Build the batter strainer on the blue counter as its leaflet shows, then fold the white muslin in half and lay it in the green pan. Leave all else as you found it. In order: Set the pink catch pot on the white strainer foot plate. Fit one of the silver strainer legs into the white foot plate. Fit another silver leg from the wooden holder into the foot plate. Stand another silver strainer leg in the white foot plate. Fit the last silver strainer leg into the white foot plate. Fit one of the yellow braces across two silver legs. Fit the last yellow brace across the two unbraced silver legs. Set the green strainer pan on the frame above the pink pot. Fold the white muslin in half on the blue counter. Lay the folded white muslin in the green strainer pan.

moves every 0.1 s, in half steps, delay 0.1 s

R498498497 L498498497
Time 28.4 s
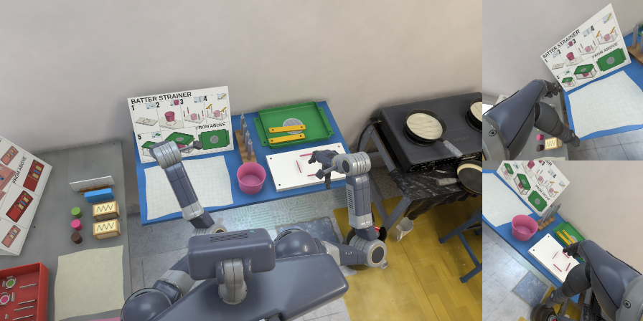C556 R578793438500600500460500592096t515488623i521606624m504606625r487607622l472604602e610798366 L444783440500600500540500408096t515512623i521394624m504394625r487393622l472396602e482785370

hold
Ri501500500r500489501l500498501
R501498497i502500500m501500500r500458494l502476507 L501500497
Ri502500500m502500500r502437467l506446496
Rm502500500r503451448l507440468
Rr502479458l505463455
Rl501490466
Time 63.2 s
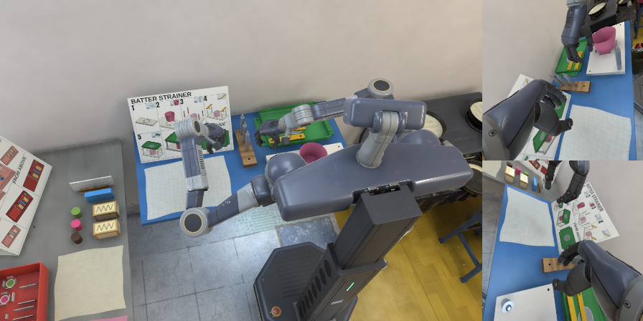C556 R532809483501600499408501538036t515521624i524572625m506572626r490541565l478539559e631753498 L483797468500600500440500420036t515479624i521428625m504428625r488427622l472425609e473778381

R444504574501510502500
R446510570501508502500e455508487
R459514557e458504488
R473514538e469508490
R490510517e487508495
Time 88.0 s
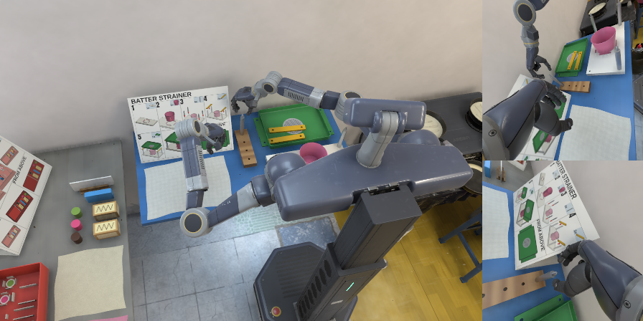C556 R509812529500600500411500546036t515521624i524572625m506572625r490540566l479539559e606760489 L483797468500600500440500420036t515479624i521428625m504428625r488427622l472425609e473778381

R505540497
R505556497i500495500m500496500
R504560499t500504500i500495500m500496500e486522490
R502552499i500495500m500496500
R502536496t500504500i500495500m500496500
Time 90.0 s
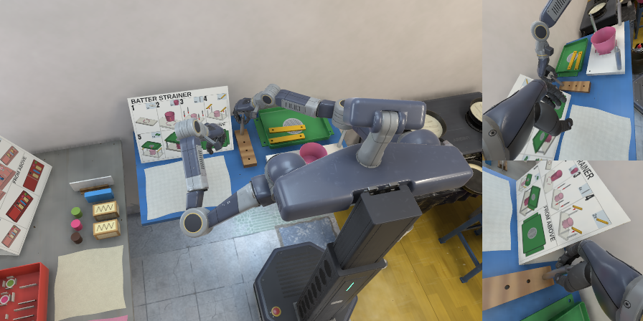C556 R509829529500600500411500545010t515533624i524556625m507559625r490540559l479539554e604767486 L483797468500600500440500420036t515479624i521428625m504428625r488427622l472425609e473778381

hold
Rr500501499l500501499
hold
R505484497
R505456497r499501499l500501499
R509434492
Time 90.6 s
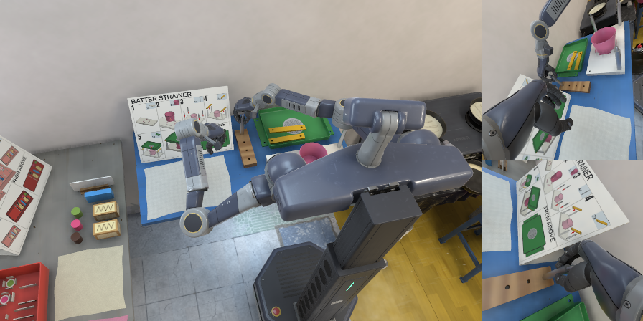C556 R509827528500600500411500545009t515533624i524556625m507559625r490541557l478541552e604766486 L483797468500600500440500420036t515479624i521428625m504428625r488427622l472425609e473778381

R519428482t501513496r500501499
R537442465t501515495i499494497m499492496
R556468443t501517494i498493497m499491496r500501500e574482534
R570490429t501518494e583492530
R575498422e581496523
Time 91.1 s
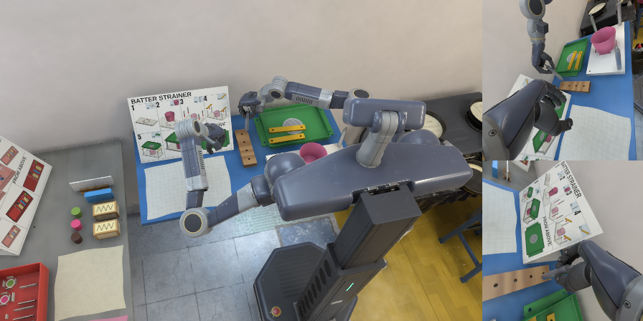C556 R516813521499600501411499545009t515533624i524556625m506559625r490542556l478542551e617760494 L483797468500600500440500420036t515479624i521428625m504428625r488427622l472425609e473778381

R574498421e573498516
R574498421e567500510
R569506427e561506505
R561518437e549510501
R545530453
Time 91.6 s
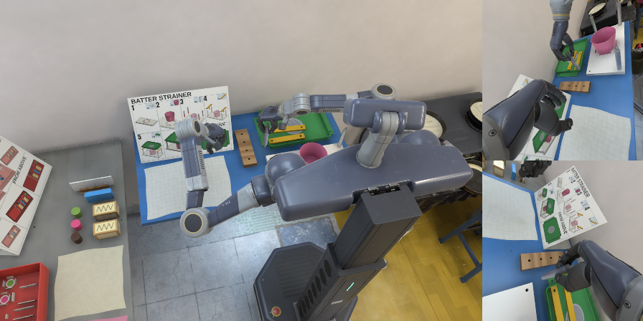C556 R536813501499600501411499545009t515534624i523556625m506560625r490543556l478542551e639760498 L483797468500600500440500420036t515479624i521428625m504428625r488427622l472425609e473778381

R524540474
R508534490
R503516498499500498500
hold
hold
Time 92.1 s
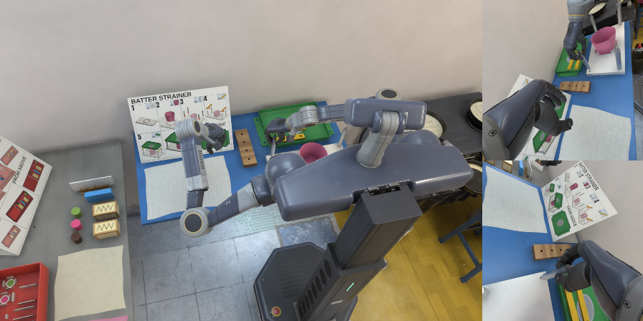C556 R542821494500600500411500545009t515534624i523556625m506560625r490543556l478542551e643765497 L483797468500600500440500420036t515479624i521428625m504428625r488427622l472425609e473778381

hold
R499500498
R497504499
R498508501
R502508499
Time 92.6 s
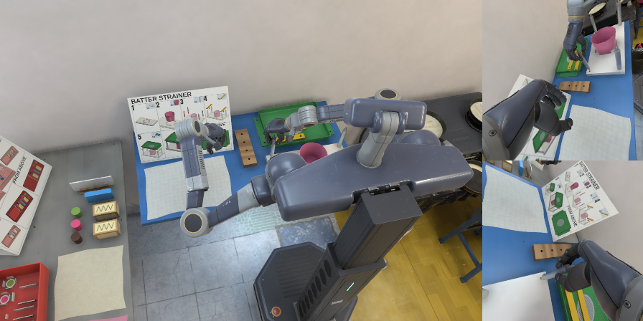C556 R541822494500600500411500545009t515534624i523556625m506560625r490543556l478542551e643765497 L483797468500600500440500420036t515479624i521428625m504428625r488427622l472425609e473778381

R503508498
R503510498
R502510499
R502508499
R503510498
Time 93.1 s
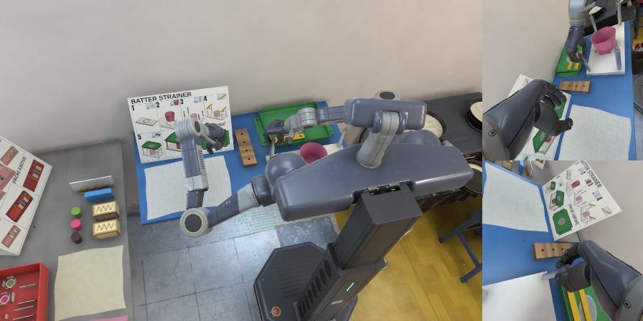C556 R541824495500600500411500545009t515534624i523556625m506560625r490543556l478542551e643767497 L483797468500600500440500420036t515479624i521428625m504428625r488427622l472425609e473778381

R503514498
R503498498
R503496498
hold
Rt501517494m500490495
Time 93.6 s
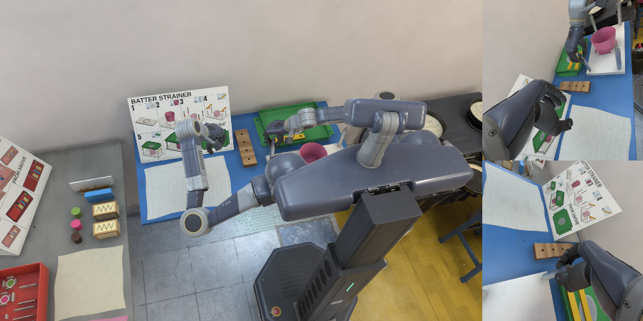C556 R541824495500600500411500545009t515534624i523556625m506560625r490543556l478542551e642767497 L483797468500600500440500420036t515479624i521428625m504428625r488427622l472425609e473779381

hold
hold
R503490498
R503484498
R503482501
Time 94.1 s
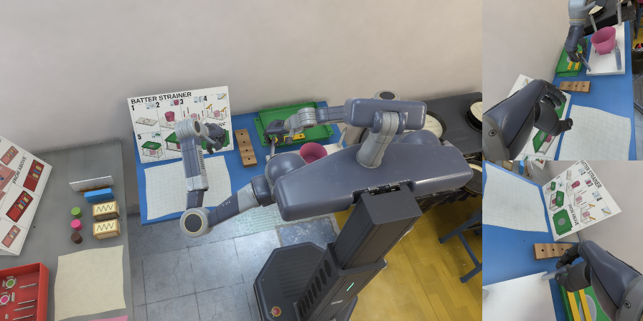C556 R541823494500600500411500545009t515534624i523556625m506560625r490543556l478542551e643767497 L483797468500600500440500420036t515479624i521428625m504428625r488427622l472425609e473778381

R502484499
R503488498
hold
R502498499
hold
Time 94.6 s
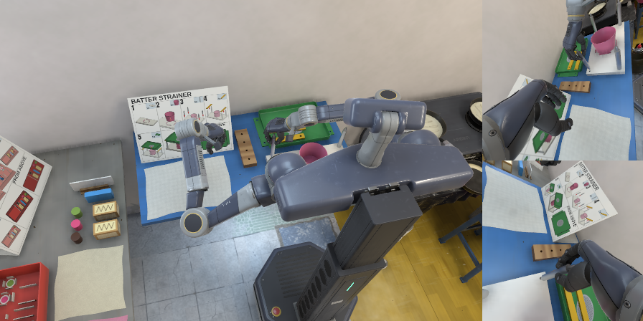C556 R541821495500600500411500545009t515534624i523556625m506560625r490543556l478542551e643765497 L483797468500600500440500420036t515479624i521428625m504428625r488427622l472425609e473778381

hold
R500502500
R498506501
R500508500
R502510499
R502510499
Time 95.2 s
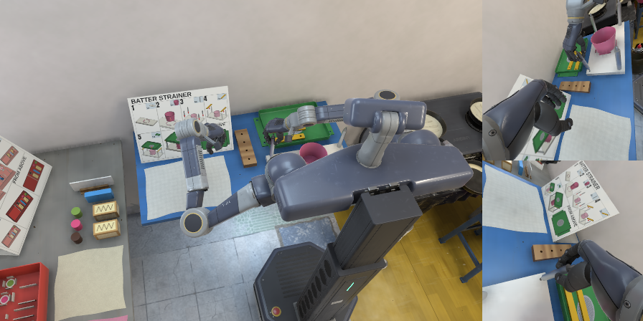C556 R541822495500600500411500545009t515534624i523556625m506560625r490543556l478542551e642766497 L483797468500600500440500420036t515479624i521428625m504428625r488427622l472425609e473778381

R502508499
R502508499
R503508498
R503508498
R503510498
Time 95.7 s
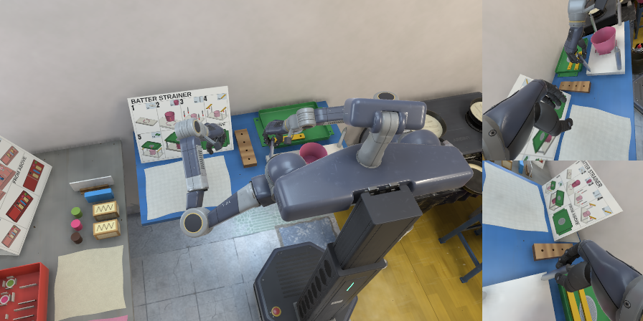C556 R541825495500600500411500545009t515534624i523556625m506560625r490543556l478542551e642768496 L483797468500600500440500420036t515479624i521428625m504428625r488427622l472425609e473778381

R502510499e497502499
R502508499e498496501
R502508499
R503508501t500517494i499494498
R503510498
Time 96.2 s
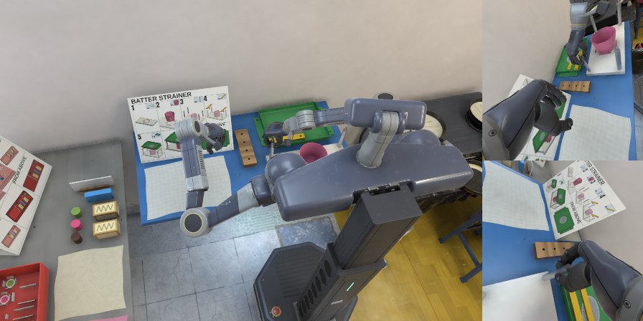C556 R540828495500600500411500545009t515534624i523556625m506560625r490543556l478542551e642768496 L483797468500600500440500420036t515479624i521428625m504428625r488427622l472425609e473778381

R503508498
R503504498
R503498498
hold
hold
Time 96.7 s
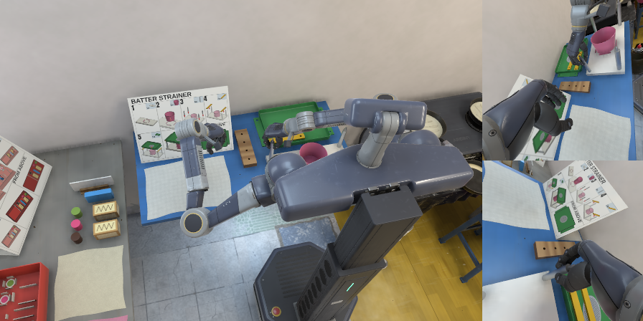C556 R541829495500600500411500545009t515534624i523556625m506560624r490543556l478542551e642769496 L483797468500600500440500420036t515479624i521428625m504428625r488427622l472425609e473778381

hold
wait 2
R502498499t500509497i499497499m500494498
R502496499t500501500i500499500m500499500
Rt500499500i500501500m500501500
R502490499t500498500i500503500m500503500
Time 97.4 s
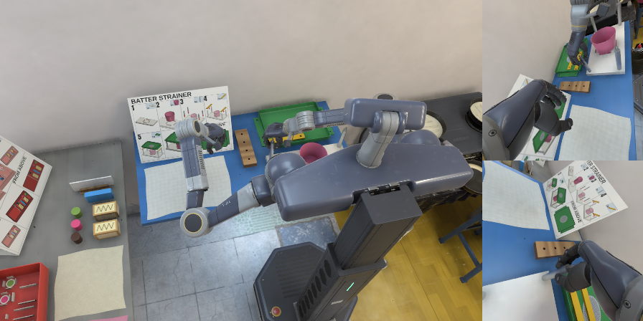C556 R541829495500600500411500545011t515532624i524556625m506560625r490543556l478542551e642769496 L483797468500600500440500420036t515479624i521428625m504428625r488427622l472425609e473778381

R502468499t500497500i500504500m500504500
R504442499t500493500i500510500m500507500r500499502l500499501
R506420501t500487500i500516500m500512500l500499504e504456509
R508412509500502500500t500490500r500498506l500499503e504450509
R521438534500514500500r500499504l501499505e513464505
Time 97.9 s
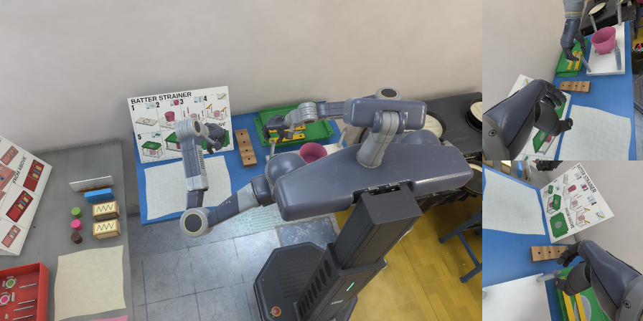C556 R541815496500600500411500545034t515522624i524570625m506572625r490542558l478541553e643763497 L483797468500600500440500420036t515479624i521428625m504428625r488427622l472425609e473778381

R535470559500526500500i500503500
R546490575500534500500r500500502l500500503
R550500582500536500500r500500502l500500502
R550504585500536500500r500500502e525498498
R549504583500536500500r500500502e521494498
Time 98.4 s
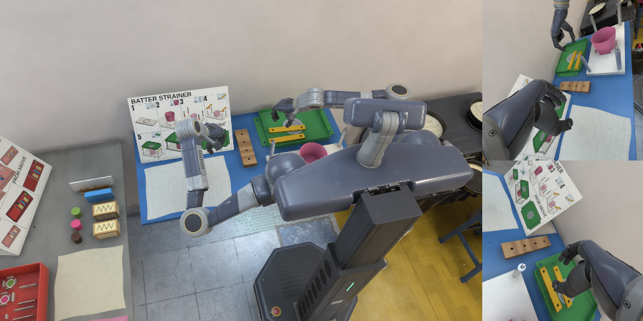C556 R551809514500600500427500568041t515519624i524575625m506575625r490541563l478540558e650759498 L483797468500600500440500420036t515479624i521428625m504428625r488427622l472425609e473778381

R549506583500538500500r500500502l501500501e518500498
R547510580500538500500e511504498
R538526566502536499500r500499501l500499501e499512498
R526548550502536499500e487522499
R514570532503536501500e474534498
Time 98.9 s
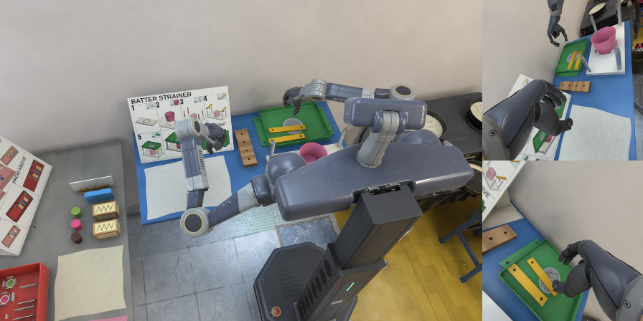C556 R563814535500600499455501589041t515519624i524575625m506575625r490540566l479539560e653760497 L483797468500600500440500420036t515479624i521428625m504428625r488427622l472425609e473778381

R505584521503536501500e468542495
R499594513500534500500e457546493
R498594508500530500500e457548490
R499576503503518501500e469538490
R502554499
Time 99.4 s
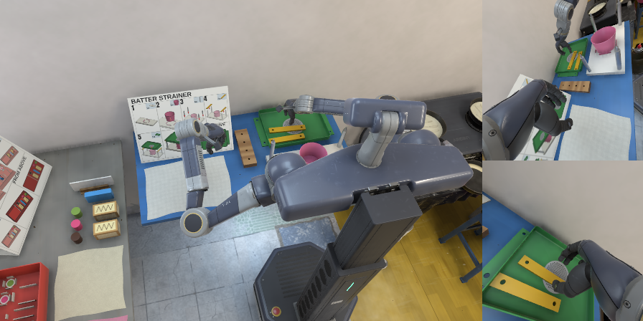C556 R563839540500600499484501599041t515519624i524575625m506575625r490540566l478539560e644771496 L483797468500600500440500420036t515479624i521428625m504428625r488427622l472425609e473779381

R503528498500502500500
R503508498
hold
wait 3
R500498500
hold
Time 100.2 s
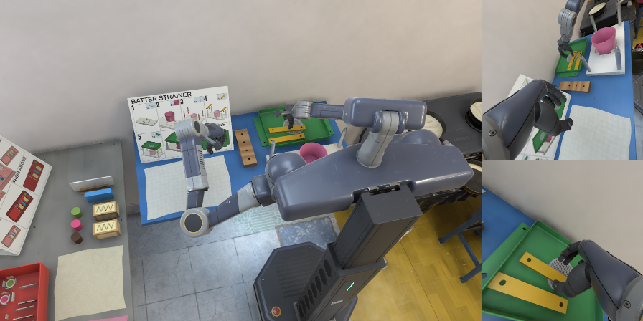C556 R563844541500600500486500599041t515519624i524575625m506575625r490540566l478539560e642775494 L483797468500600500440500420036t515479624i521428625m504428625r488427622l472425609e473778381

hold
hold
R503516501
R504534502
R504540499
R503536498503500501500
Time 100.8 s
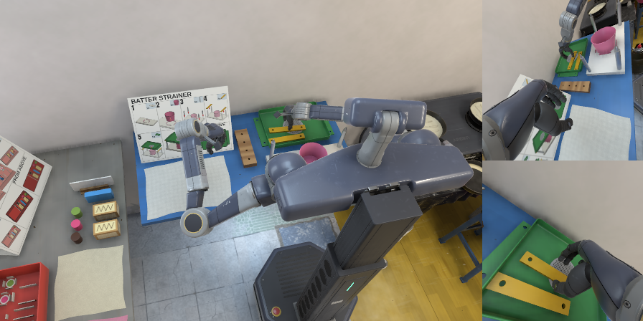C556 R563848541500600500486500599041t515519624i524575625m506575625r490540566l478539560e641777494 L483797468500600500440500420036t515479624i521428625m504428625r488427622l472425609e473778381

R502532499
R502528499e491508497
R502514499
hold
hold
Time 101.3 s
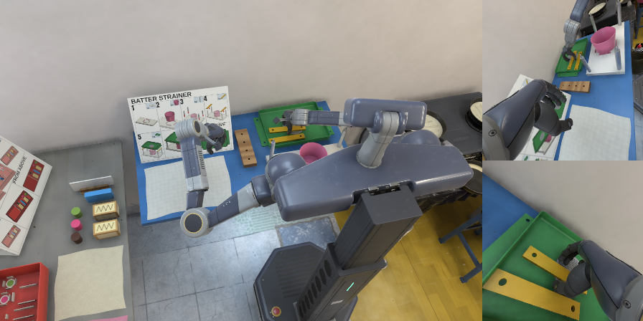C556 R563855541500600501486499599042t514518624i524575625m506575625r490540566l478539560e640780492 L483797468500600500440500420036t515479624i521428625m504428625r488427622l472425609e473778381

Rt501504500i500497500m500496500
R503504498500500500500i500496500m500495500
hold
Rt501504500i500496500m500495500
Rt501504500i500496500m500495500
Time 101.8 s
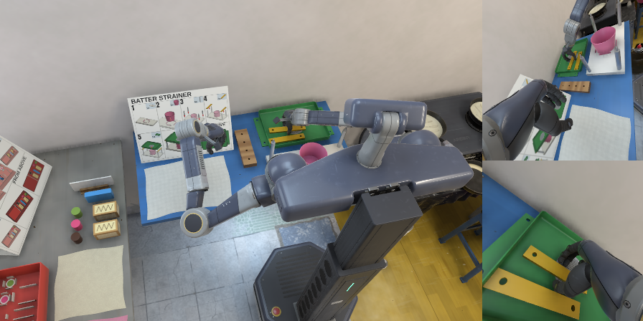C556 R563855541500600500486500599037t514519624i524571625m506570625r490540566l478539560e640780492 L483797468500600500440500420036t515479624i521428625m504428625r488427622l472425609e473778381

Rt501505500m500495500
Rt501500500i500496500m500495500
Rm500495500
Ri500496500m500495500
Ri500496500m500495500
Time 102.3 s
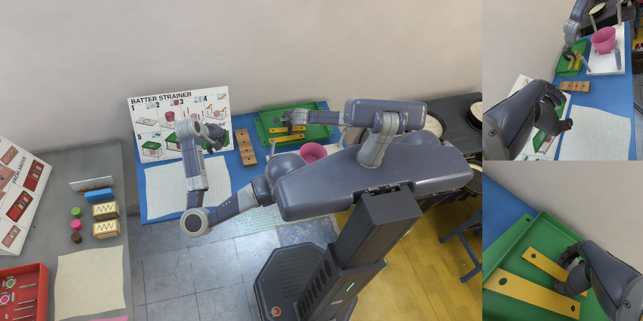C556 R563855541500600500486500599030t514519624i524565625m506562625r490540566l478539560e639780492 L483797468500600500440500420036t515479624i521428625m504428625r488427622l472425609e473778381

Rm500495500
Ri500496500m500495500
Ri500496500m500501500
Ri500496500
Ri500496500
